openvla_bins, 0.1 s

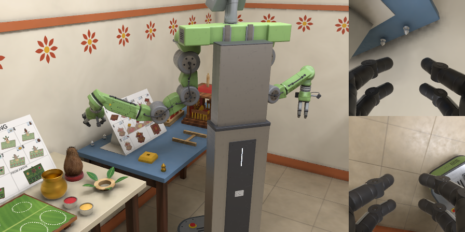R 764 -9 2170, 0 94 34, -30 33 -90, 30, tips 19 -23 147, 18 23 147, -18 23 146, -18 -23 146. L -433 28 1942, -27 44 86, -92 14 -36, 33, tips 19 24 147, 18 -25 146, -18 -25 146, -18 25 147. Base. Camera 895, 0 -94 -34

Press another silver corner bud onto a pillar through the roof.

128 128 128 128 128 128 60 128 128 128 128 128 128 128 128 128 128 128 128 124 140 142 128 128 128 67 128 128 128 128 128 128 128 128 128 128 128 128 128 128 128
